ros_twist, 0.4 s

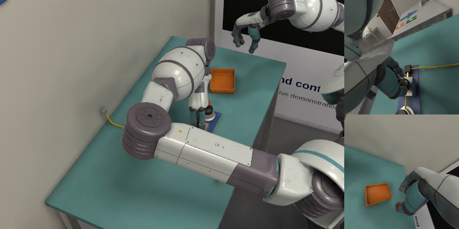R 689 -164 184, 0 0 -100, 100 0 0, 41, tips 22 28 153, 30 88 155, 6 89 154. L 605 178 84, 0 0 -100, 76 -65 0, 32, tips 22 -33 153, 30 -85 155, 5 -86 155. Camera -91 822 1133, 54 -42 -73, -65 -75 -5

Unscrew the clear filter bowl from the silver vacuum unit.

right_twist: {linear: {x: 0.000, y: 0.000, z: 0.000}, angular: {x: 0.00, y: 0.00, z: 0.00}}
right_gripper: {position: 0.041}
right_thumb: {thumb_x: 0.000, thumb_y: 0.000, thumb_z: 0.000}
right_index: {index_x: 0.000, index_y: 0.000, index_z: 0.000}
right_middle: {middle_x: 0.000, middle_y: 0.000, middle_z: 0.000}
left_twist: {linear: {x: -0.002, y: 0.002, z: 0.000}, angular: {x: 0.00, y: 0.00, z: 0.74}}
left_gripper: {position: 0.016}
left_thumb: {thumb_x: 0.000, thumb_y: -0.014, thumb_z: -0.006}
left_index: {index_x: -0.002, index_y: 0.005, index_z: -0.002}
left_middle: {middle_x: 0.002, middle_y: 0.006, middle_z: -0.003}
